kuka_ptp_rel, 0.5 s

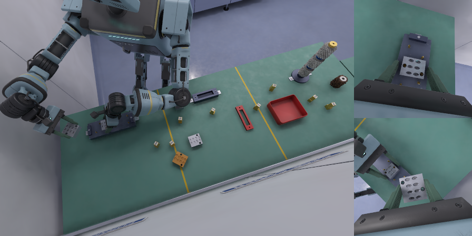R joints 109 21 -52 67 -100 100 -45, 642 -125 958, 5 36 -93, 100 -7 2, 55. L joints 83 13 -52 99 -129 81 3, 553 -42 844, 29 -51 -81, -87 -50 0, 72. Torso joints 347. Base. Camera 758 429 1647, -36 -13 -92, -22 97 -5

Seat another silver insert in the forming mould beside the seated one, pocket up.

R: PTP_REL {A1 -2.32, A2 0.45, A3 -0.78, A4 1.80, A5 2.37, A6 0.98, A7 -10.20}
R: GRIP(45.5)
L: PTP_REL {A1 3.88, A2 0.25, A3 2.16, A4 2.21, A5 3.26, A6 4.67, A7 1.95}
SET_base({forward -0.3, left -0.1, turn_left 0.03})
